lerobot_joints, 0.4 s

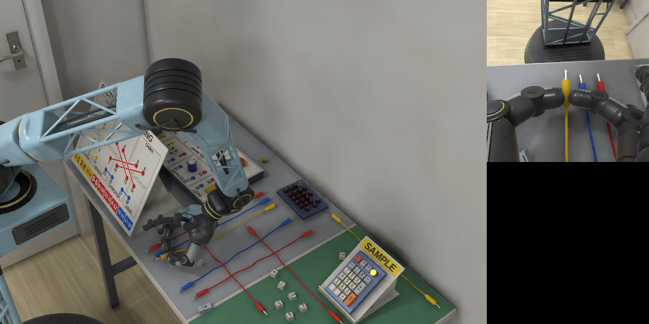R joints 51 59 25 114 -28 62 -83, 375 -206 34, -64 29 -71, 26 95 16, 3, tips 0 -16 158, 30 95 176, 0 11 161, -30 95 176. Torso joints 580. Base. Camera -204 -1207 1358, 49 58 -65, 76 -64 1
{"j1.pos": 51.4, "j2.pos": 58.6, "j3.pos": 25.3, "j4.pos": 113.5, "j5.pos": -27.5, "j6.pos": 61.9, "j7.pos": -82.8, "grip.pos": 2, "thumb_x.pos": 0.0, "thumb_y.pos": -16.1, "thumb_z.pos": 157.7, "index_x.pos": 30.3, "index_y.pos": 94.9, "index_z.pos": 175.9, "middle_x.pos": 0.0, "middle_y.pos": 10.6, "middle_z.pos": 160.6, "ring_x.pos": -30.3, "ring_y.pos": 94.9, "ring_z.pos": 176.3, "t1.pos": 579.7, "forward.pos": 0.0, "left.pos": 0.0, "turn_left.pos": 0.0}

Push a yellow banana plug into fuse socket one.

{"j1.pos": 57.5, "j2.pos": 51.1, "j3.pos": 33.4, "j4.pos": 118.9, "j5.pos": -30.6, "j6.pos": 60.0, "j7.pos": -76.3, "grip.pos": 0, "thumb_x.pos": 0.0, "thumb_y.pos": -7.1, "thumb_z.pos": 151.8, "index_x.pos": 30.3, "index_y.pos": 93.7, "index_z.pos": 176.2, "middle_x.pos": 0.0, "middle_y.pos": -3.4, "middle_z.pos": 151.6, "ring_x.pos": -30.3, "ring_y.pos": 94.7, "ring_z.pos": 176.5, "t1.pos": 580.7, "forward.pos": 0.0, "left.pos": 0.0, "turn_left.pos": 0.0}
